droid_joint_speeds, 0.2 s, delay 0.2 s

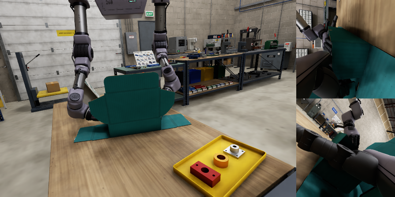R joints 6 2 49 76 -72 -129, 329 -78 1, 17 47 -86, 0 88 48, 59, tips 123 11 37, 24 85 125, 5 85 125, -14 86 121, -36 86 110. L joints -21 -1 88 66 -43 -148, 331 127 38, 72 -4 -69, 1 100 -5, 0, tips 8 -39 123, 21 -50 124, 5 -51 125, -11 -52 122, -29 -51 110. Torso joints 687. Base. Camera 1075 19 378, -95 8 -30, 11 99 -7

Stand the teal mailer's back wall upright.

[0.31, -0.01, -0.58, -0.01, -0.02, -0.06, 0.39, 0.000, 0.000, 0.000, 0.000, 0.000, 0.000, 0.000, 0.000, 0.000, 0.000, 0.000, 0.000, 0.000, 0.000, 0.000, 0.00, 0.01, 0.01, 0.00, 0.00, 0.01, 1.00, -0.010, -0.003, 0.002, 0.000, 0.000, 0.000, 0.000, 0.000, 0.000, 0.000, 0.000, 0.000, 0.000, 0.000, 0.000, -0.002, 0.000, 0.000, 0.00]
